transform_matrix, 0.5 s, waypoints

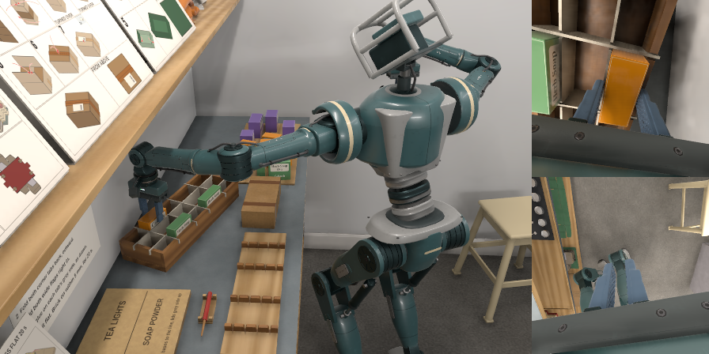R 369 -274 250, 1 -1 -100, -27 -96 1, 15. L 237 732 87, 0 0 -100, 77 64 0, 43. Base. Camera -1084 934 943, 80 -35 -49, -42 -91 -3
right matrix: 0.962 -0.273 0.008 0.369 -0.273 -0.962 -0.010 -0.274 0.010 0.008 -1.000 0.250; gripper: 0.015
left matrix: -0.642 0.767 0.003 0.237 0.767 0.642 0.001 0.732 -0.001 0.003 -1.000 0.087; gripper: 0.043
base: 0.000 0.000 0.000

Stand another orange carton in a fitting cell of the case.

left matrix: -0.642 0.767 0.003 0.237 0.767 0.642 0.001 0.731 -0.001 0.003 -1.000 0.098; gripper: 0.046
